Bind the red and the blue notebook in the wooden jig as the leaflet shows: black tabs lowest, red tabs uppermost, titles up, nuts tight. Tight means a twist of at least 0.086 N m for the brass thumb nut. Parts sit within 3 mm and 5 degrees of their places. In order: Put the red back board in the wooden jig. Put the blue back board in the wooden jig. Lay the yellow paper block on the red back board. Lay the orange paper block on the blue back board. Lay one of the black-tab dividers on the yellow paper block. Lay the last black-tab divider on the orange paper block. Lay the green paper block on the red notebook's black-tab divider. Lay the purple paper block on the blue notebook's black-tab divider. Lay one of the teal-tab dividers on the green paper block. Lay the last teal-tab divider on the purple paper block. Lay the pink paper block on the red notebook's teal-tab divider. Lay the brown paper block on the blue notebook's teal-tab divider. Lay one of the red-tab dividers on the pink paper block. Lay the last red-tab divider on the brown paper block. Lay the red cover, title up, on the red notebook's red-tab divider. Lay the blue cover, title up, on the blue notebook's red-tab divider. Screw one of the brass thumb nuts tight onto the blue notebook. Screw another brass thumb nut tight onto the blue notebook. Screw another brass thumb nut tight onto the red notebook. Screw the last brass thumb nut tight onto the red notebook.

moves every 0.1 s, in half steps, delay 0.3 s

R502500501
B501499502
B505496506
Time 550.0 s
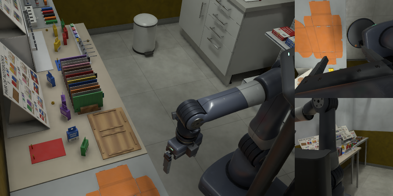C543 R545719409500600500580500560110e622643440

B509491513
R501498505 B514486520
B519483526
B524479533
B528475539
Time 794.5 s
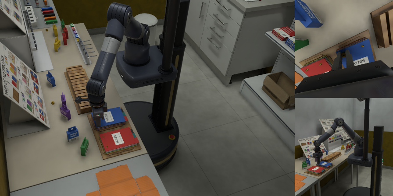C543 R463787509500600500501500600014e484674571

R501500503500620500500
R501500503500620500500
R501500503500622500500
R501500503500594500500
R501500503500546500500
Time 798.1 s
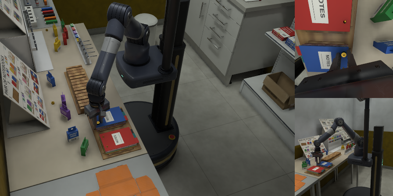C543 R463787509500600500432500426022e484674571

R501500503501380498500
R501500503501380498500
R501500503499380497500
R501500503498406499478
R501500503500452500500
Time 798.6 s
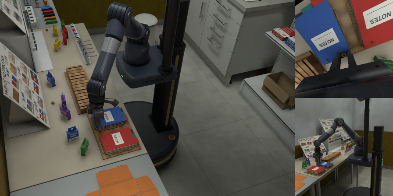C543 R463787509500600500547500412022e484674571

hold
hold
R500500500499528502500
R500500500499576502500
R500500500500608500500
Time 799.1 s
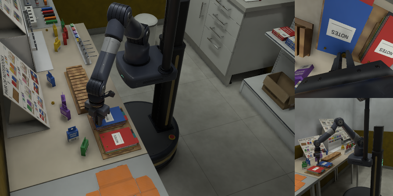C543 R463787509500600500586500449015e484674571

R499500502500620500500
R499500502499622502500
R499500502499624502500
R499500502500622500500
R499500502500622500500
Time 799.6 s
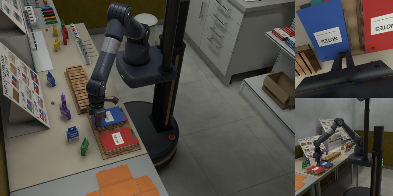C543 R464787509500600500523500403015e484674571

R499500502502622501500
R501500503502622501500
R501500503499620502500
R501500503500620500500
R501500503500620500500
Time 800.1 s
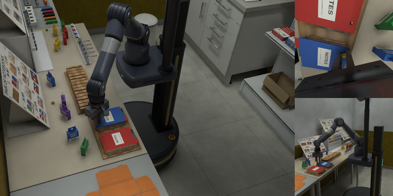C543 R463787509500600500421500438015e484674571

R501500503500620500500
R501502503500622500500
R502502504500622500500
R502502504500620500500
R503502502500622500500
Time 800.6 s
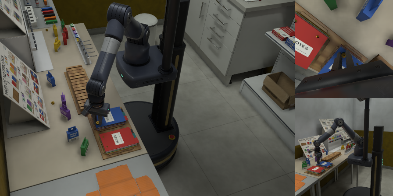C543 R463787509500600500410500543014e484674571

R503502502500624500500
R503502502500622500500
R503502502500622500500
R502502501500622500500
R502502501500622500500
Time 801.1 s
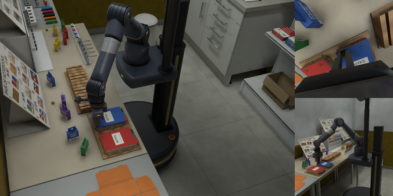C543 R463787509500600500489500599014e484674571

R502502501499622502500
R502502501499620502500
R503502499497620501500
R502502501498598499500
R501502498498548499500
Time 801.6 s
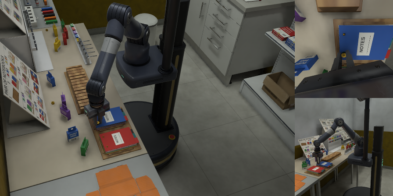C543 R463787509500600501590500544015e484674571

hold
hold
hold
hold
R502502501500500500510
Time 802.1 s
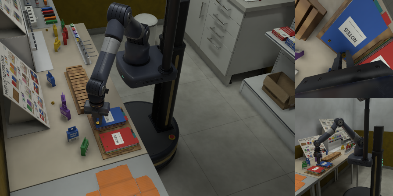C543 R463787509500600500600500491014e484674571

R502502501500500500508
hold
hold
R497502501498474499500
R497502501498426499500
R497502501498392499500
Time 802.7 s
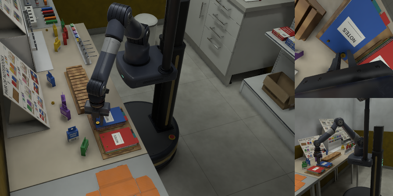C543 R464787509500600500600500490022e485674571

R497502498498382499500
R498502499498378499500
R500502500498380499500
R500502500498380499500
R499500502498378499500
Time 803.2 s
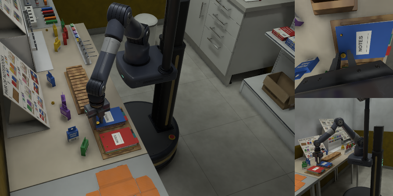C543 R463787509500600500569500572022e484674571

R498500503498406499477
R496502502500454500500
hold
hold
R497502501499520502500
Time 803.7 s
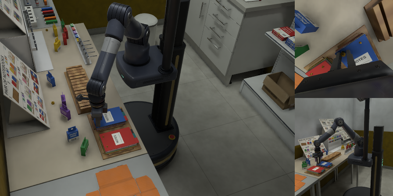C543 R464787509501600500491500600015e484674571

R497502501499554502500
R497502501500578500500
R499500502500590500500
R502500501499592502500
R502500501499590502500
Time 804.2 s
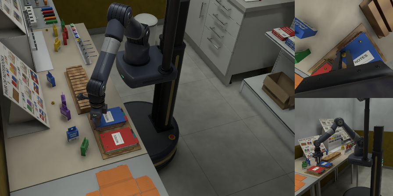C543 R463787509500600500512500599015e484674571

R502502501498570499500
R502502501498536499500
hold
hold
hold
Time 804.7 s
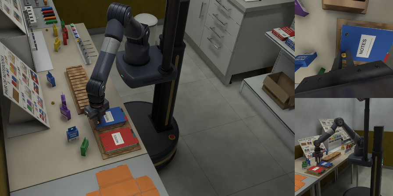C543 R463787509500600500574500568014e484674571

hold
R502500501500548500500
R502500501500592500500
R503502499500608500500
R502502501500600500500
R502500501499566502500
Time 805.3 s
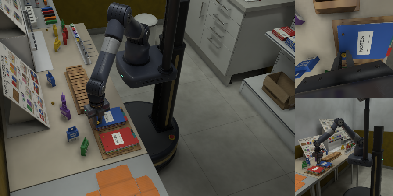C543 R463787509500600500587500549015e484674571

hold
R503500502498508499500
hold
hold
R503500502500504500510
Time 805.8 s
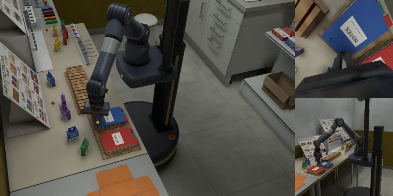C543 R463787509500600500600500496014e484674571

hold
hold
hold
R500498504
R497482512498500499500
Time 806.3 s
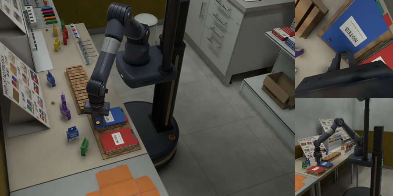C543 R463787509500600500600500494024e484674571

R494462526498496499500
R484458555498490499503
R475468585498484499500
R470472601498480499500
R468472604498478499500
R467474606497478501500
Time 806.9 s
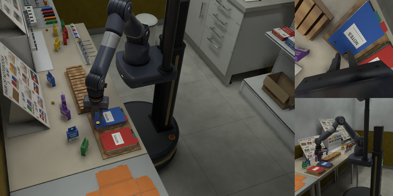C543 R462781515500600499600500498027e484668577

R466476605497480501500
R464476604498480499500
R462478603499480497500
R462480603500478500500
R462482600500478500500
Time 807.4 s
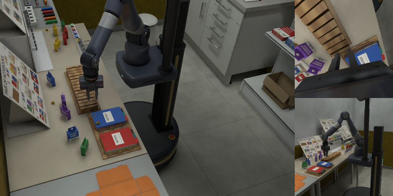C543 R452774545501600496598500519027e483654600

R461482602498480499500
R457484605498480499500
R456484602500478500500
R454486601500478500500
R453488600498478499500
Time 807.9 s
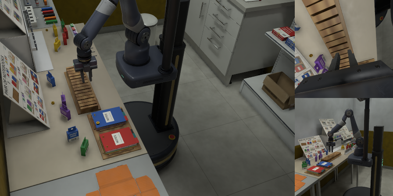C543 R441769573503600495593499538027e483648616

R453490600499478497500
R451492599501480498500
R449492598500480500500
R446494598498478499500
R445494600498478499500
